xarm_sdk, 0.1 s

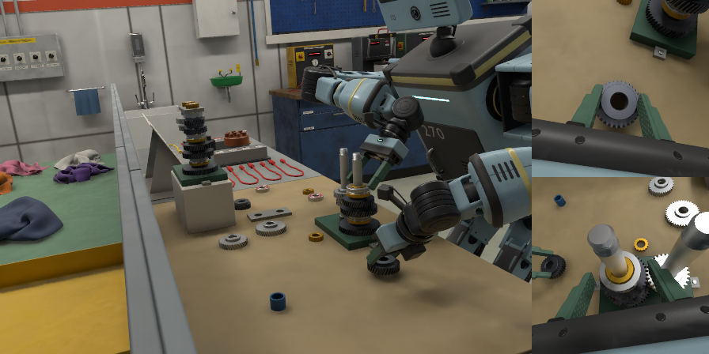R 424 90 144, 70 11 -70, 15 -99 1, 72. L 490 293 43, 7 -70 -71, -99 -11 0, 47. Base. Camera 969 1089 475, -28 -92 -26, -95 31 -8
right.set_servo_cartesian([424.1, 90.4, 144.3, 179.6, -45.3, 9.1])
right.set_gripper_position(556)
left.set_servo_cartesian([490.4, 292.8, 42.6, 179.7, -44.8, -83.6])
left.set_gripper_position(365)
base.move(0.0, 0.0, 0.0)

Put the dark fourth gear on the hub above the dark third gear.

right.set_servo_cartesian([390.9, 73.2, 160.3, 179.5, -45.2, 8.7])
left.set_servo_cartesian([485.5, 277.4, 86.6, 179.5, -44.8, -83.0])
left.set_gripper_position(271)
base.move(0.0, -0.1, 0.0)
